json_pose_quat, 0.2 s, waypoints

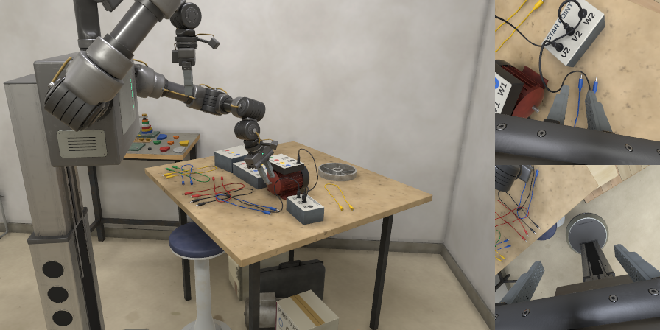R 312 55 524, 0 0 -100, 0 -100 0, 110. L 591 218 155, 41 5 -91, -68 -65 -34, 26. Base. Camera 366 -1183 709, 10 94 -34, 99 -10 0
{"right": {"position": [0.312, 0.055, 0.524], "rotation": [0.000, -1.000, -0.001, 0.000], "gripper": 0.110}, "left": {"position": [0.591, 0.218, 0.155], "rotation": [0.109, -0.890, 0.406, -0.178], "gripper": 0.026}, "base": [0.000, 0.000, 0.000]}

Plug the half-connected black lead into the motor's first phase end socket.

{"right": {"position": [0.312, 0.054, 0.524]}, "left": {"position": [0.525, 0.291, 0.118], "rotation": [0.105, -0.880, 0.463, -0.028]}}
